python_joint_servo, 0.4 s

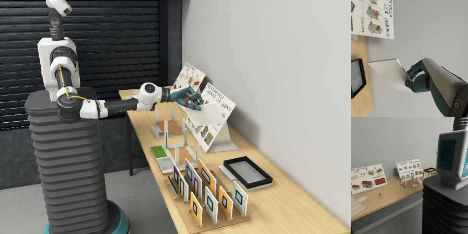R joints -3 70 98 15 -16 3, 551 -560 341, 68 -55 -49, 73 56 39, 0, tips 14 40 124, 24 55 125, 6 56 125, -10 43 56, -22 42 51. Torso joints 444. Base. Camera 111 -1671 788, 27 88 -38, 96 -29 0
arm.servo_j([-0.044, 1.214, 1.707, 0.262, -0.279, 0.048])
arm.gripper.move(0.000)
arm.move_thumb(0.014, 0.040, 0.124)
arm.move_index(0.024, 0.055, 0.125)
arm.move_middle(0.006, 0.056, 0.125)
arm.move_ring(-0.010, 0.043, 0.056)
arm.move_little(-0.022, 0.042, 0.051)
torso.move(0.444)
base.move(0.000, 0.000, 0.000)

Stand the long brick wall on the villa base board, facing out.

arm.servo_j([0.058, 1.090, 1.724, 0.290, -0.395, -0.041])
arm.move_thumb(0.016, 0.055, 0.119)
arm.move_index(0.022, 0.047, 0.122)
arm.move_middle(0.005, 0.049, 0.121)
arm.move_ring(-0.010, 0.044, 0.056)
arm.move_little(-0.021, 0.042, 0.051)
